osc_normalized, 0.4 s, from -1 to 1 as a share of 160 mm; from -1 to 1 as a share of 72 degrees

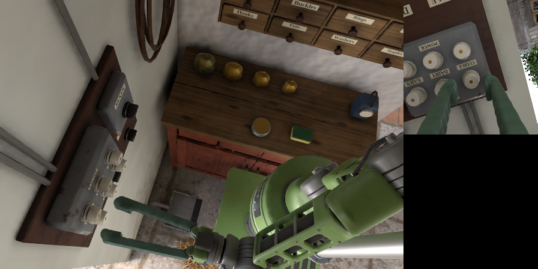R 593 239 1491, 100 0 0, 0 98 18, 52. Camera 434 273 2234, 3 -36 -93, -96 -26 7

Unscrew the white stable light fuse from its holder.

[0.150, 0.002, -0.008, 0.000, 0.000, 0.000, 0.34]
